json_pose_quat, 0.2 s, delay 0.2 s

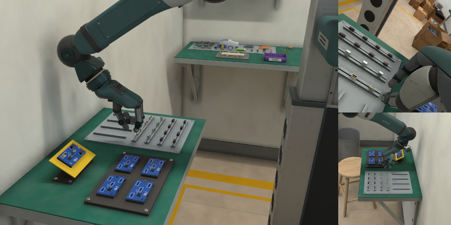R 102 -537 48, -14 1 -99, 7 100 0, 4, tips 15 33 124, 16 61 125, 6 44 74. Base. Camera 800 -251 427, -88 -23 -41, -25 97 0
{"arm": {"position": [0.102, -0.537, 0.048], "rotation": [0.072, -0.033, -0.997, -0.004], "gripper": 0.004, "thumb": [0.015, 0.033, 0.124], "index": [0.016, 0.061, 0.125], "middle": [0.006, 0.044, 0.074]}, "base": [0.000, 0.000, 0.000]}

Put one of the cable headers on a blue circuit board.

{"arm": {"position": [0.103, -0.537, 0.048], "index": [0.015, 0.061, 0.125]}, "base": [-0.046, 0.000, -0.001]}
